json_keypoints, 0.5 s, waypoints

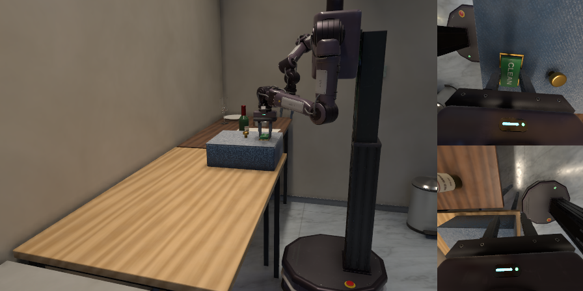R 280 -226 977, 14 0 -99, -99 0 -14, 45. L 356 -2 921, 0 0 -100, 100 0 0, 39. Base. Camera 59 1607 1333, 31 -91 -27, -95 -31 -4
{"right": {"points": [263.1, -225.0, 1095.9, 311.9, -225.4, 981.5, 247.3, -225.7, 972.6]}, "left": {"points": [355.5, -1.8, 1041.5, 385.1, -1.7, 921.5, 326.0, -1.6, 921.5]}, "base": [0.0, 0.0, 0.000]}

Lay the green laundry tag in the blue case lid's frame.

{"right": {"points": [263.2, -224.8, 1095.9, 312.0, -225.4, 981.5, 247.4, -225.6, 972.5]}, "left": {"points": [355.3, -1.5, 1036.3, 382.3, -1.7, 916.4, 328.9, -1.6, 916.3]}, "base": [0.0, -0.2, 0.000]}
